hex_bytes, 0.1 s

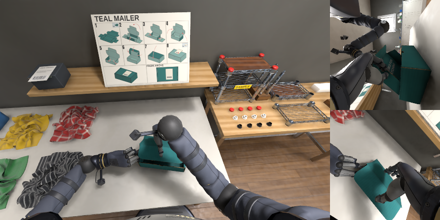R -28 539 253, -2 97 -24, -24 23 94, 83, tips 15 -2 124, 21 95 127, 4 97 125, -13 97 122, -27 94 107. L -123 617 247, 68 36 64, -72 50 48, 0, tips 12 -42 122, 21 -53 123, 7 -57 125, -10 -43 56, -22 -41 51. Base. Head 0 50. Camera 736, 0 77 64, 100 0 0

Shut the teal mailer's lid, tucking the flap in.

8008008008008008001E9800800800800800800800800800800800800800800800800800800800800800FFF800800800800800800800800800800800800800800800800800800800800
